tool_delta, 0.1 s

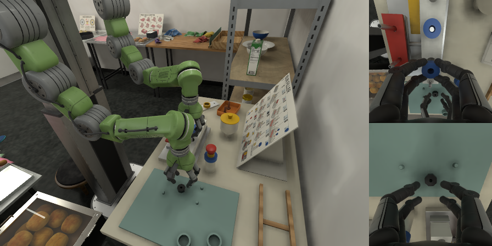R -34 575 401, 0 100 0, -95 0 33, 40, tips 18 -28 147, 18 28 147, -18 27 146, -18 -27 146. L 3 505 582, 0 100 0, 94 0 -35, 13, tips 19 15 145, 18 -14 145, -18 -13 145, -18 14 145. Camera 633, -3 62 79, 100 5 0

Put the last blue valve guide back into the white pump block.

R500500500500500500499t500500500i500500500m500500500r500500500 L500500512500500500487t500492497i501512495m501511495r500487495
